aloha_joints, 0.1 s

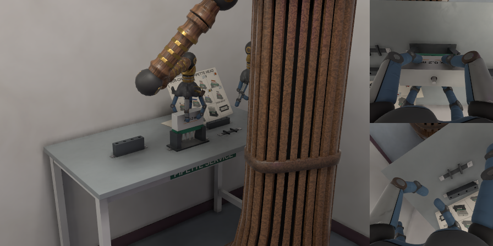R joints 41 13 -71 108 13 -112 -6, 534 -73 168, 0 0 -100, 77 64 0, 26, tips 0 -23 163, 146 0 157, 0 23 163, -146 0 158. L joints -84 -45 58 124 37 -95 19, 426 298 153, 0 -1 -100, -94 35 0, 75, tips 0 49 178, 47 3 178, -3 -46 178, -47 -3 177. Torso joints 590. Base. Camera -1631 800 909, 91 -21 -35, -23 -97 -1
[-1.473, -0.780, 1.015, 2.160, 0.645, -1.652, 0.329, 0.39, 0.000, 0.049, 0.178, 0.047, 0.003, 0.178, -0.003, -0.046, 0.178, -0.047, -0.003, 0.177, 0.719, 0.236, -1.233, 1.882, 0.234, -1.947, -0.097, 0.14, 0.000, -0.023, 0.163, 0.146, 0.000, 0.157, 0.000, 0.023, 0.163, -0.146, 0.000, 0.158, 0.590, 0.000, 0.000, 0.000]

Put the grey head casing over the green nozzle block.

[-1.478, -0.787, 1.044, 2.198, 0.667, -1.691, 0.338, 0.45, 0.000, 0.055, 0.178, 0.056, 0.000, 0.178, -0.001, -0.053, 0.178, -0.054, -0.001, 0.178, 0.720, 0.234, -1.234, 1.882, 0.232, -1.947, -0.098, 0.13, 0.000, -0.023, 0.163, 0.146, 0.000, 0.157, 0.000, 0.023, 0.163, -0.146, 0.000, 0.158, 0.591, 0.000, 0.000, 0.000]
